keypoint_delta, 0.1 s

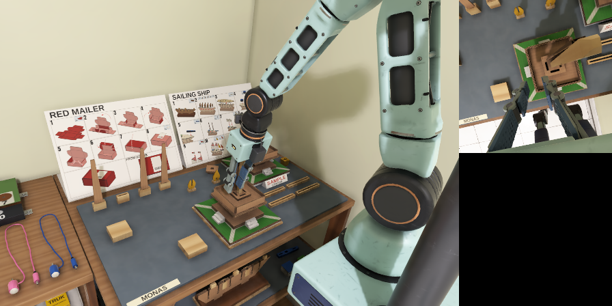R 53 497 735, -14 97 22, 81 -1 59, 29. Base. Camera 674, 4 48 88, 100 -8 0

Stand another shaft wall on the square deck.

R460519507499500499499500499 B500500500
